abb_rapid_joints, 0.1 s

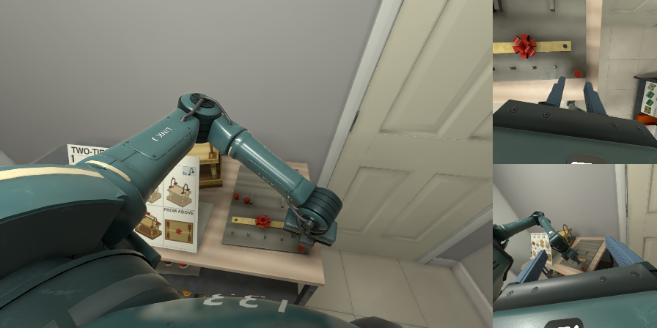R joints 1 27 37 134 -69 83 -26, 343 -234 1201, 45 89 -7, 88 -45 -12, 110. L joints 88 24 -112 113 -117 75 109, 404 67 921, 26 6 -96, 21 -98 -1, 36. Torso joints 471. Base. Head 34 40. Camera 100 47 1408, 63 43 -65, 56 -83 0
T_ROB_R: MoveAbsJ [1.3,27.3,37.5,133.5,-69.4,83.0,-25.8], vmax, fine, tool0;
T_ROB_R: g_MoveTo 110.0;
T_ROB_L: MoveAbsJ [87.6,23.5,-111.6,113.1,-116.7,75.1,108.9], vmax, fine, tool0;
T_ROB_L: g_MoveTo 36.1;
Set_torso [471.0];
Set_base [0.0,0.0,0.0];
Set_head [34.2,40.3];

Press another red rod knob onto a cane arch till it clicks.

T_ROB_R: MoveAbsJ [1.4,27.3,37.4,133.5,-69.4,83.0,-25.7], vmax, fine, tool0;
T_ROB_L: MoveAbsJ [85.5,21.6,-112.8,110.6,-118.8,73.6,109.1], vmax, fine, tool0;
Set_torso [470.1];
Set_head [34.1,40.3];
